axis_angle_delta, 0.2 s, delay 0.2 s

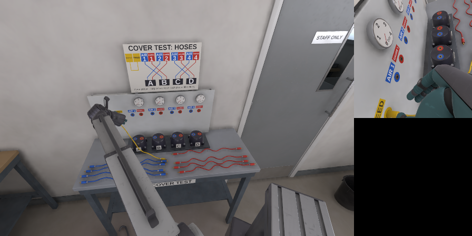R 698 -504 1114, 68 -53 -51, -74 -47 -49, 30, tips 22 26 122, 21 68 123, 4 74 123, -13 74 120, -28 76 108. Base. Head -64 35. Camera -8 90 1696, 35 -74 -58, -90 -43 0

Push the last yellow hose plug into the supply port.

position: -1.8 1.4 1.9; rotation: 0.28 -0.31 -0.91 4.2; gripper: 0.9; thumb: -0.7 0.2 0.0; index: -0.6 0.0 0.0; middle: 0.2 -3.8 -3.6; ring: 0.4 -4.3 -4.2; little: 0.9 -3.9 -2.5
base: 0.0 0.0 0.0
